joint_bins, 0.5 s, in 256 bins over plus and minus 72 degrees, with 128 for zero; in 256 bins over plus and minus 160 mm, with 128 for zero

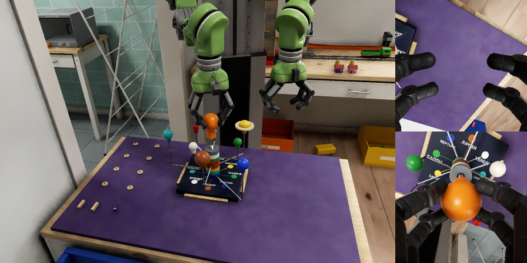R joints -5 -27 81 54 128 137 -143, 463 -165 998, 0 -1 -100, 11 -99 1, 28, tips 19 -21 146, 18 23 146, -18 23 146, -18 -22 146. L joints -23 -20 53 83 112 157 51, 407 61 982, 0 0 -100, -11 99 0, 50, tips 19 33 132, 18 -33 132, -18 -33 132, -18 33 132. Torso joints 825. Base. Camera 1194 -239 1408, -85 4 -52, 8 99 -6

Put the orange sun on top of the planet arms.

128 128 126 129 130 126 130 27 128 128 128 128 128 128 128 128 128 128 128 128 128 128 128 128 128 128 128 102 128 128 128 128 128 128 128 128 128 128 128 128 128 128 128 128
